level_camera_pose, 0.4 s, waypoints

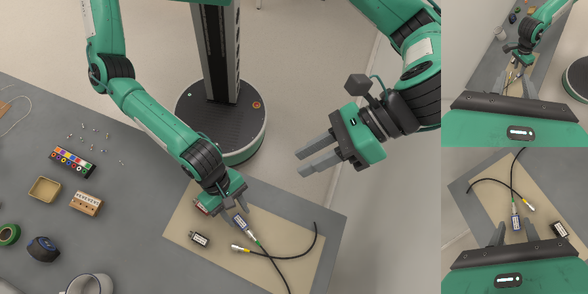R 0 688 107, 36 82 -44, -76 -1 -64, 42. L 125 453 166, -74 63 -24, 9 44 89, 36. Base. Camera 766, -6 91 40, 100 7 0
R500672277536582456424499436042 L531613292426563476509544589036 B500500500

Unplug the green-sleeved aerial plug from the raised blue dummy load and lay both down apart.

R500687276536582456424499436042
